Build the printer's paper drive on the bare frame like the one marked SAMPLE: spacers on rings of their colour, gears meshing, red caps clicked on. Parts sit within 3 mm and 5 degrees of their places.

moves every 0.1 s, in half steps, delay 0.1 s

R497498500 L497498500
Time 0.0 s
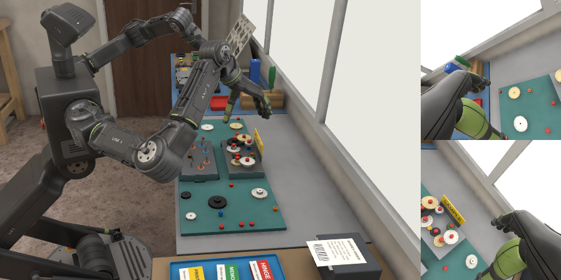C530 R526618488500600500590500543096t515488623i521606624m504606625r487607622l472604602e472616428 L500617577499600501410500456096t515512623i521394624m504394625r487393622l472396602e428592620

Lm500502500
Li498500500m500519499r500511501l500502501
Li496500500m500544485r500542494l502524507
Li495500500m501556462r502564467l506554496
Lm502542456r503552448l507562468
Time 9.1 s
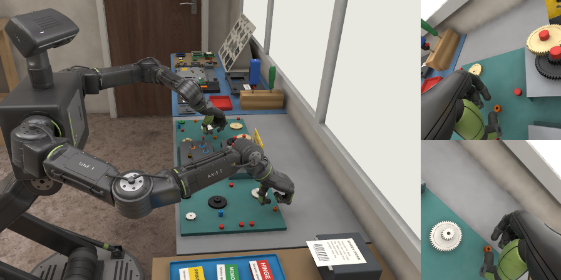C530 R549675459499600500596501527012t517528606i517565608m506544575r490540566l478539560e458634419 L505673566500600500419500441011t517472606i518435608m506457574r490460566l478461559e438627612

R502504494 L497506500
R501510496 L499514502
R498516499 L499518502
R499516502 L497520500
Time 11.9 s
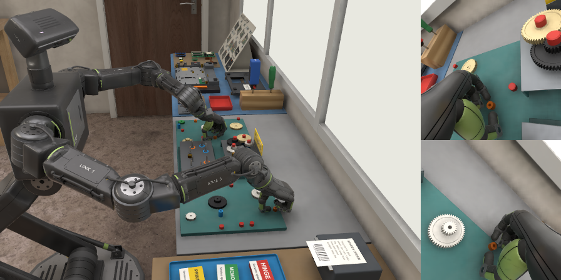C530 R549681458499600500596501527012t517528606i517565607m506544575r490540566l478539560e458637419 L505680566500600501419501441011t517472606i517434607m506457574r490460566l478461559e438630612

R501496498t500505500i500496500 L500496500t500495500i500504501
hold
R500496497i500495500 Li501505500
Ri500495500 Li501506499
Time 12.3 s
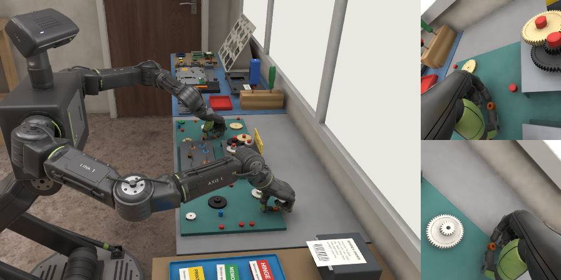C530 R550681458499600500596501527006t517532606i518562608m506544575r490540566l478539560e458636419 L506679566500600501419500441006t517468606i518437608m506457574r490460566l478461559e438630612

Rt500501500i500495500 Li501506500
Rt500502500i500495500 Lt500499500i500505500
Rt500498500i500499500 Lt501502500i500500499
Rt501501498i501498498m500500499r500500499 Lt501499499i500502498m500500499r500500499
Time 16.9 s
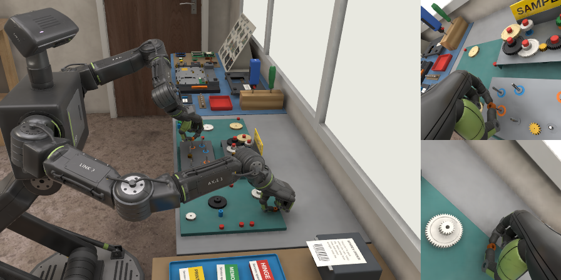C530 R550681458499600500596501527002t517534606i519557608m506545563r490543556l478541551e458636419 L485665537499600500431500427002t517466606i519443608m506455563r490458556l478458551e447603590

L499530502
L499528502
L499518502
R496496502 L499508502t500496498i501505498
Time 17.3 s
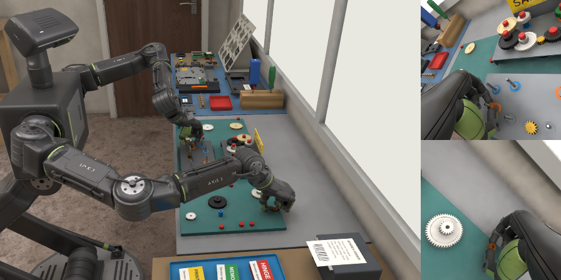C530 R550681458499600500596501527002t517534606i519557608m506545563r490543556l478541551e458636419 L485671537499600500431499427002t518466606i519443608m506455563r490458556l478458551e448606590

R495488504500498500500 Lt500499499i500502499
R488478509 Lt500501500i500499500
R471472526500496497500 Lt500503500i499497500
R452472541498494499500 L498498503t500505500i499495500
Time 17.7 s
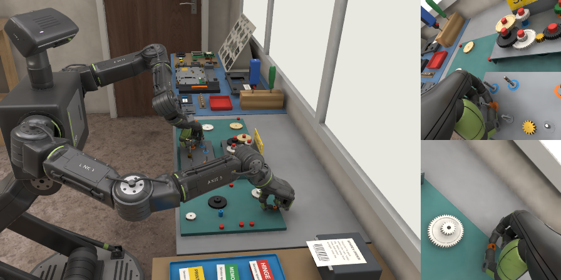C530 R549679458499600500596501528002t517534606i519557608m506545563r490543556l478541551e458635419 L485672536500600500431500427002t517466606i518443608m506455563r490458556l478458551e448607590

R436472552500494500500 L496490505500506500500
R427470558500494500500t502506498i501494497 L494482511500512500500t500504500i499494500m500500501r500500501l500500501
R423474560500494500500 L489482532500524500500t500501500m500501505r500500503l501501504
R423476562499494502500i501493496 L481486556500534500500m500502507r500501504l500501503e458486579
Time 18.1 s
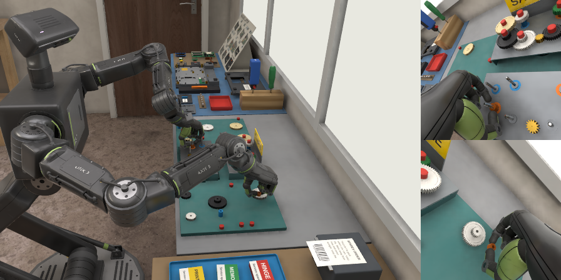C530 R538674467500600500595500532002t517534606i519557608m506545563r490543556l478541551e455635413 L485671537499600500429500429009t517471606i518438608m506455563r490458556l478458551e447606592

R425476564499494502500t501506497 L476492575500538500500m500502508r500502507l501502505e444492595
R425476564499494502500 L474494581500538500500m500500506r500500504l500500503e432500601
R423478562502494501500 L473496582500538500500m500500504r500500504l500499503e419512604
R423482562502494501500 L473498582500538500500m500499503r500500502l500500502e408516599
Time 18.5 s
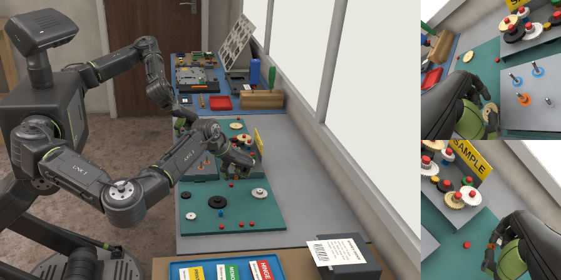C530 R520668482500600499593500536002t518534606i518557608m506545563r490543556l478541551e454634412 L481669552499600500412499452011t517472606i517434608m506457571r490459563l478460556e436605611

R423484562499494502500 L472502584500538500500r500501503e398524593
R426486562499492502500 L473502582498538499500m500500501e388526583
R436490552 L475504584498538499500l501500501
R447496540500494500500e512494521 L476506579500540500500l501500501
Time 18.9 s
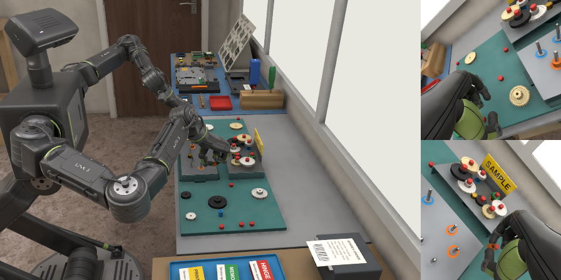C530 R504665495500600500591500541002t518534606i518557608m506545563r490543556l478541551e457633415 L475669569499600500402499479011t517472606i517434608m506456574r490460565l478460558e414609631

R464502528 L478510569500540500500
R479508514t500504498i501495497 L482512554501538498500l500501501
R492506504500498503500t500503499i501496498m500500501 L488514533501536498500
Rm500499502r500500501l501500501 L494512518500532500500
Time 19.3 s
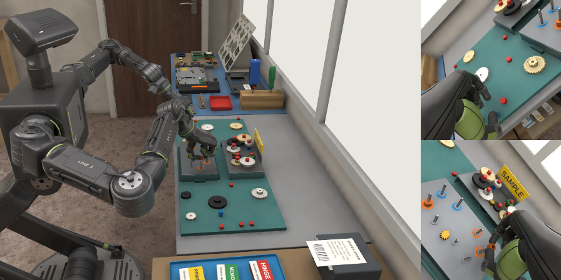C530 R496665502500600499590500543002t518534606i518557608m506545563r490543556l478541551e458633418 L470672584500600500400500508011t517472606i517434608m506457574r490460566l479460559e392617640

R498498499m500499503r500499502l501499502 L497506508500520500500
Rt500503499 L497500500
Ll501500500
hold
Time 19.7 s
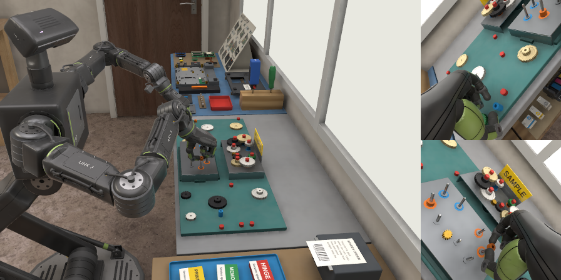C530 R495666503499600499590501544002t518534606i519557608m506544566r490542558l479541553e458633418 L470674587500600500403500523011t517472606i517434608m506457574r490460566l478461560e387619641

hold
hold
R500498497 L498498496
R501500496 L499498494502500501500
Rt500504498m500500499 L498498496
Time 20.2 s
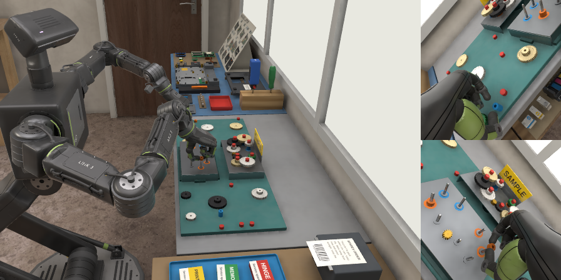C530 R495666502499600499590501544002t518534606i519557608m506544566r490542558l479540553e458633418 L469674587500600500403500523011t517472606i517434608m506457574r490460566l479461560e387619641

Ri501495497r500501499l500501499
hold
hold
R497498498m500501499 L498502496
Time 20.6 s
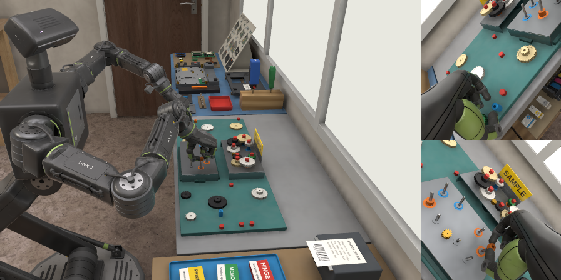C530 R496666502499600499590501544002t517534606i519557608m506544565r490543558l478541552e458633418 L469674587499600500403499523011t517472606i517434608m506457574r490460566l479461560e388619641

R496498499r500500499 L499508494
R496500499 L499516494
R498504499 L500518497
R498508499 L498512499
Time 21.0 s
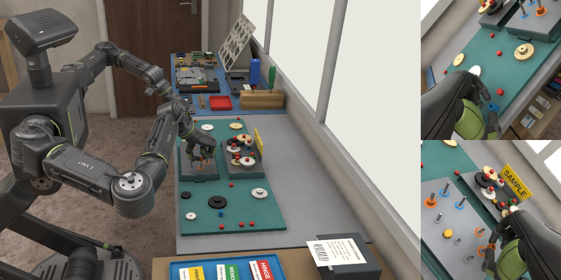C530 R495666502499600499590501544002t517534606i519557608m506545564r490543557l478541552e458634418 L469676586499600500403499523011t517472606i517434608m506457574r490460566l479461560e388619641

R498508499 L498506499
R497504498 L498502499
L498500499
Ri500495498m500500499l500500499
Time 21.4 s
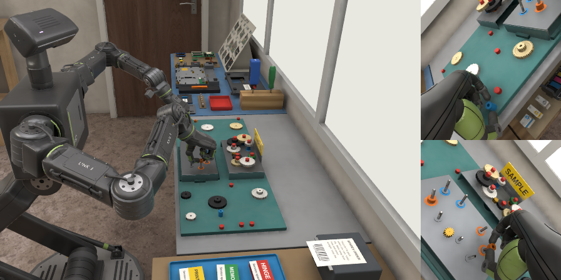C530 R495668502499600499590501544002t517534606i519557608m506545564r490543557l478541552e458634418 L469678586499600500403499523011t517472606i517434608m506457574r490460566l479461560e389619641

Rt501503499i500497499m500499500l501500500 Lt500495500i501505500
Rm500499501r500500501l500499501
Rm500499502r500499502 Li501505500
Ri501496498m500500502l500499502 Li500505500
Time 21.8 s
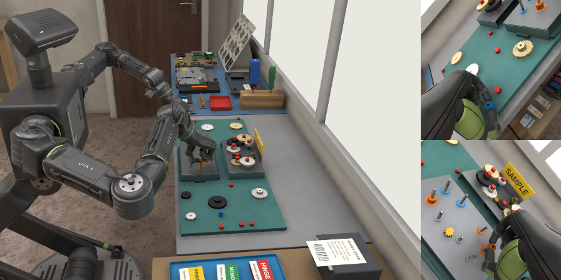C530 R495668502499600499590501544002t518534606i518557608m506544564r490542557l478541552e458635418 L469678586499600500403499523005t517468606i518438608m506457574r490460566l479461560e389620641

Lt500499500i500505500
Lt500499500i500503500
Lt500501499i500501498
Lt501498498i501503497m500500498r500500498l500500498
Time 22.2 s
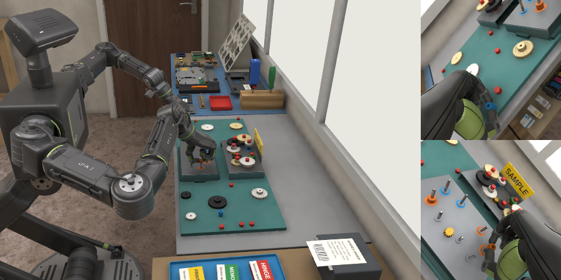C530 R495668502499600499590501544002t518534606i519557608m506544566r490542559l478540554e458635418 L469678586499600500403499523003t517467607i518442609m506457574r490460566l479461560e389619641

Rt500504499l500501499 Lt501496497i501505496m500500497r500500497
Rr500501499 Li501504498m500500497l501500497
Rm500500499 Lt500495498i501505498m500500497r500500497
Rt501504498i501495497 Lm500500497r500500497l501499497
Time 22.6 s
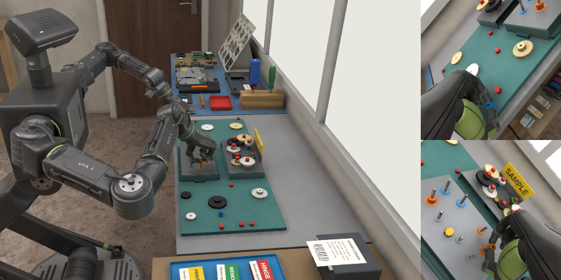C530 R495668502499600499590501544002t517534607i519557608m506544566r490542558l478541553e458635418 L469678586499600500403499523001t518466605i519442607m507457571r490460563l479461557e389619641

Lm500500497
R498500499m500500499r499500499l501500499 Li501506498m500500497r500500497l500500498
R498506499 Lm500500497l500500498
R498514499 L498496499m500500497r500499497l500500498
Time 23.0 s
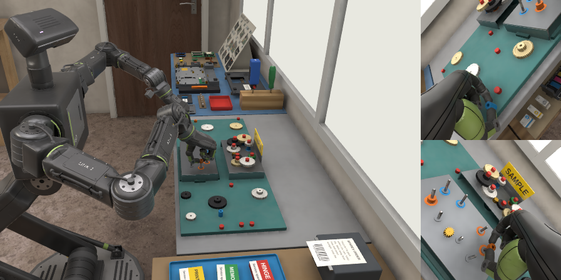C530 R495668502499600499590501544002t518534607i519557608m506544565r490542558l478541552e458635418 L469678586499600500403499523001t517465605i519443607m507457567r490460560l479460554e389620641

R498518499m500501499 L501486496
R498518499 L503472490t501495498m500499497r500499498l500499498
R498512499 L515462466
R498508499i500496498 L528458443
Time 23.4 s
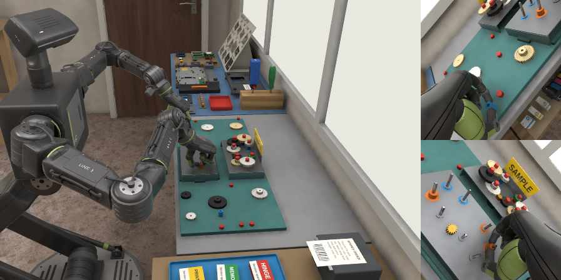C530 R495672502499600499590501544002t518534607i519557608m506545564r490542557l479541552e458637418 L470674585499600500403499523001t517465606i519443608m507456564r490459557l478460552e389619641

Rt500501499i500499499 L539458422m500499499r500499499l500499499e583458472
Rt500499500i500501500 L543458410e597454458
Rt500497500i500503500 L545462406e597456448
R500496497t500495500i500505500 L546468405r500498499e592460441
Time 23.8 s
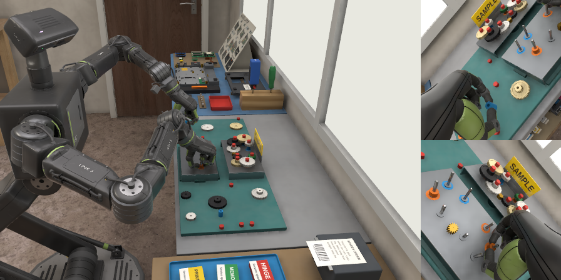C530 R495673502499600499590501544003t518533606i519558608m506545564r490542557l479541552e457637418 L479666568499600500403499523002t517465606i519443608m507455563r490458556l478458551e406611635

R500488493500502500500 L548470403
R502480484501504498500t500496500i500506500m500499503r500500502l500499502 L546474405
R508482459501506498500t500499500i499504500m500499506r500500503l500499503 L540484417
R516486432500506500500m500498507r500500504 L530492433
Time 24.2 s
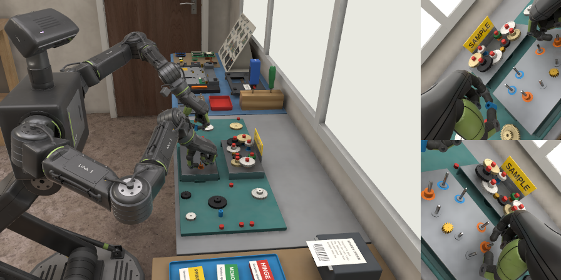C530 R496671500500600500591500542011t518528606i519564608m506544565r490542558l478540553e457636417 L490661548499600501403499523002t517465606i519443608m507455563r490457556l478458551e426604621

R523492412500508500500m500500506r500500504l501498503e461488438 L519500454
R525494404500508500500m500500505r501497504l501498503 L511506476
R527496400500508500500r500498504l501499503 L504506491
R527500400500508500500r500499503
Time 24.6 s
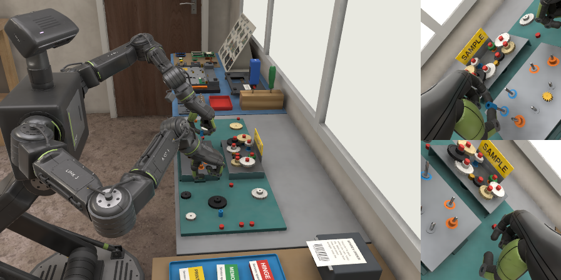C530 R501669481500600500593500537012t518528606i518566608m506544573r490541563l479538557e449634404 L495661539499600501403499523002t517465606i519443608m507455563r490457556l478458551e434603612

R527506400500508500500
R528506403500508500500r500500501l500500501
R522510417500508500500
R518514433500508500500l500501501
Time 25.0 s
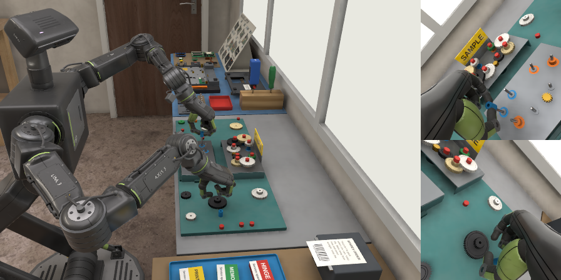C530 R508671459499600500595501531012t518528606i518566608m506544574r490540566l479538559e439634394 L495661539499600500403499523002t517465606i519443608m507455563r490457556l478458551e434603612

R512514457e481498486
R504512478498504499500e489496492
R500506493
hold
